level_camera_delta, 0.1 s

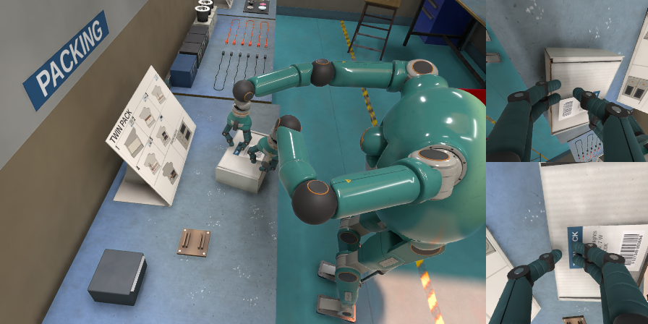R 15 809 908, -7 100 1, 94 7 -34, 14, tips 0 -16 146, 12 15 146, -12 16 147. L 95 784 790, -27 92 30, -90 -35 28, 17, tips 0 17 145, 12 -17 147, -12 -17 147. Base. Camera 901, 4 70 71, 100 -5 0

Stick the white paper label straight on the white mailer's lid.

R499509502500500500502t500501500i500505503m500499500 L472507502500507470500t500500500i500500500m500500501 B500500500
